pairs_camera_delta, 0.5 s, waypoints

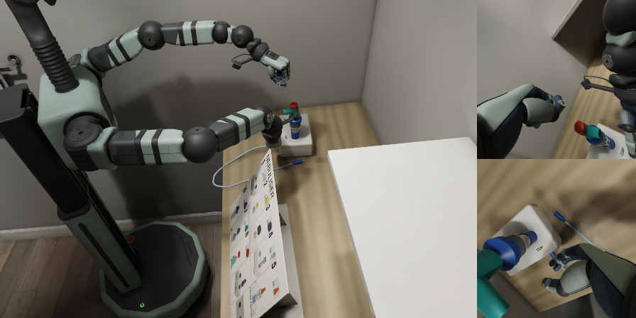R 131 -99 1262, 2 -46 89, 15 88 45, 23, tips 12 22 104, 20 57 105, 6 57 106, -8 33 55. L 147 -239 1138, 35 75 56, -80 -6 59, 0, tips 29 -55 86, 17 -35 53, 5 -33 54, -8 -32 50. Base. Camera 1755, -12 -70 -70

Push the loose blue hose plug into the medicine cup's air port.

R: position x=-77 y=-10 z=-9 rotation rx=-13.6 ry=-4.6 rz=-9.8 grip=+2 thumb thumb_x=+0 thumb_y=-1 thumb_z=+0 index index_x=+0 index_y=+0 index_z=+0 middle middle_x=+0 middle_y=+1 middle_z=+0 ring ring_x=+0 ring_y=+1 ring_z=+1 | L: position x=+0 y=-3 z=-5 rotation rx=+0.0 ry=-0.1 rz=+0.1 thumb thumb_x=+0 thumb_y=+0 thumb_z=+0 index index_x=+0 index_y=+0 index_z=+0 middle middle_x=+0 middle_y=+0 middle_z=+0 ring ring_x=+0 ring_y=+0 ring_z=+0 | base forward=+0 left=+0 turn_left=+0.0
